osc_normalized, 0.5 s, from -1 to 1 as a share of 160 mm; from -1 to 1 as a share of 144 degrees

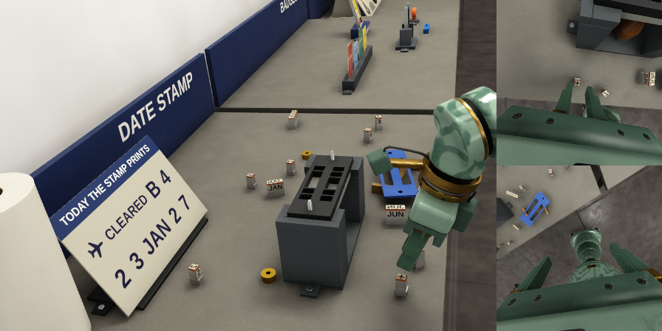R 411 19 363, 0 0 -100, 0 -100 0, 110. L 391 510 75, 32 5 -95, 17 -98 1, 24. Base. Camera 186 1045 535, 58 -66 -47, -79 -60 -14

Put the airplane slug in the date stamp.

[0.000, 0.000, 0.000, 0.000, 0.000, 0.000, -1.00, 0.029, 0.010, -0.043, 0.023, 0.095, -0.273, 0.56, 0.000, 0.000, 0.000]
